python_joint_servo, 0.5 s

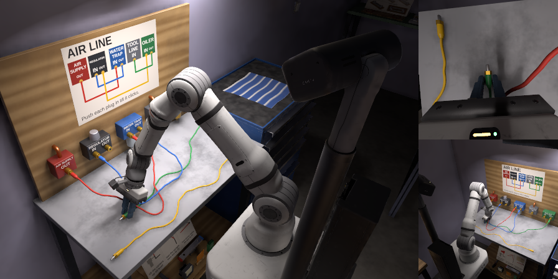R joints -12 40 115 47 28 -119, 526 177 15, 1 35 -94, 100 -2 0, 19. Torso joints 590. Base. Camera -149 662 975, 45 -65 -61, -80 -60 5
arm.servo_j([-0.208, 0.695, 2.011, 0.814, 0.490, -2.078])
arm.gripper.move(0.019)
torso.move(0.590)
base.move(0.000, 0.000, 0.000)

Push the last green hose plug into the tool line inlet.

arm.servo_j([-0.212, 0.657, 2.050, 0.820, 0.479, -2.064])
arm.gripper.move(0.000)
